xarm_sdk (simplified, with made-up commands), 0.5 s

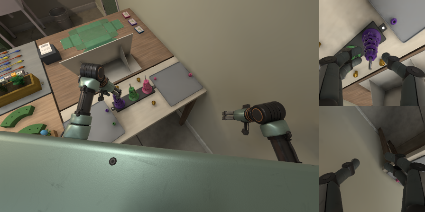R 402 -340 171, 30 0 -95, 0 100 0, 48, tips 0 -33 146, 12 32 146, -12 32 147. L 477 312 152, 12 -1 -99, 6 100 0, 38, tips 0 28 146, 12 -27 147, -12 -28 147. Base. Camera 115 6 815, 43 5 -90, 10 -99 0
right.set_servo_cartesian([401.9, -339.9, 170.8, -179.9, 17.7, -179.7])
right.set_gripper_position(323)
right.move_thumb(0.0, -33.0, 145.9)
right.move_index(11.5, 32.2, 146.3)
right.move_middle(-11.5, 31.8, 146.5)
left.set_servo_cartesian([476.8, 312.3, 151.5, -180.0, 7.1, 176.5])
left.set_gripper_position(259)
left.move_thumb(0.0, 28.1, 145.6)
left.move_index(11.5, -26.9, 146.5)
left.move_middle(-11.5, -27.8, 146.7)
base.move(0.0, 0.0, 0.0)

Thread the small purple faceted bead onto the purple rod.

right.set_servo_cartesian([401.1, -339.8, 171.1, -179.9, 17.7, -179.7])
right.set_gripper_position(326)
right.move_thumb(0.0, -32.6, 146.0)
right.move_index(11.5, 32.3, 146.3)
right.move_middle(-11.5, 31.7, 146.5)
left.set_servo_cartesian([420.1, 350.7, 140.8, -179.7, 9.8, 150.1])
left.set_gripper_position(270)
left.move_thumb(0.0, 28.6, 145.5)
left.move_index(11.5, -27.6, 146.4)
left.move_middle(-11.5, -28.7, 146.6)
